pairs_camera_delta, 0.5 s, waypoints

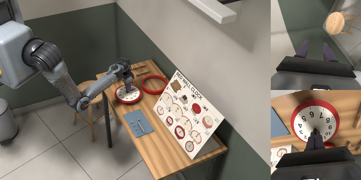R -43 -8 1787, 12 69 71, -42 -61 67, 7. L -567 -191 1913, 43 -5 90, -47 84 27, 50. Base. Camera 1279, 0 -74 -68

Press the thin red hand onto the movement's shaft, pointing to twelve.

R: position x=+0 y=+3 z=+3 grip=-7 | L: position x=+0 y=+0 z=+0 | base forward=+0 left=+0 turn_left=+0.0
